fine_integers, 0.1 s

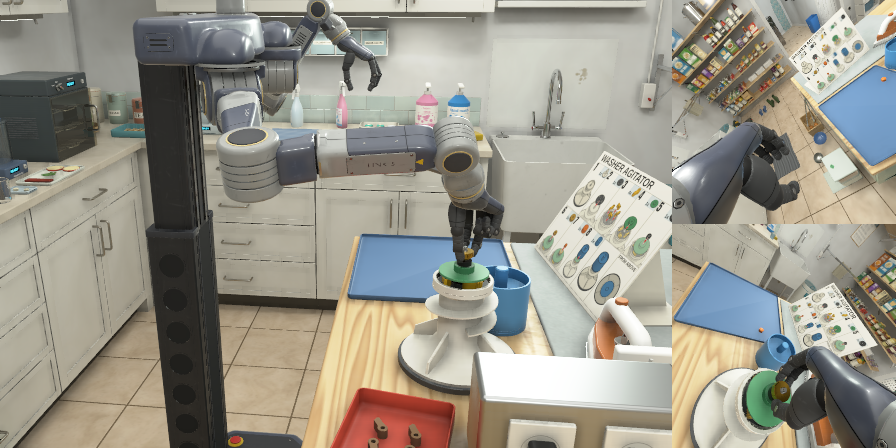R 516 -336 223, -1 -1 -100, 47 88 -1, 23, tips 14 28 124, 24 65 125, 6 66 125, -10 40 58, -21 41 53. L 281 421 406, 0 0 -100, -100 0 0, 40, tips 15 -19 124, 21 -74 125, 4 -75 125, -12 -75 122, -27 -77 109. Base. Camera 398 -1359 635, -10 94 -34, 99 10 0
51636,-33603,22326,-7664,-30385,161,2291,1444,2779,12388,2422,6535,12490,613,6607,12535,-956,4021,5786,-2149,4073,5262,28100,42075,40591,-22194,22207,-1,3990,1519,-1950,12395,2096,-7419,12511,413,-7461,12516,-1242,-7493,12168,-2737,-7731,10945,0,0,0

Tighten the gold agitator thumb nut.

51601,-33599,22268,-13768,-28231,93,769,1648,4253,11978,2317,5915,12320,597,5747,12249,-962,4026,5762,-2140,4140,5122,28109,42098,40594,-22198,22215,-18,4015,1529,-1921,12399,2096,-7341,12538,409,-7525,12489,-1244,-7475,12165,-2721,-7771,10944,-7,-9,-5
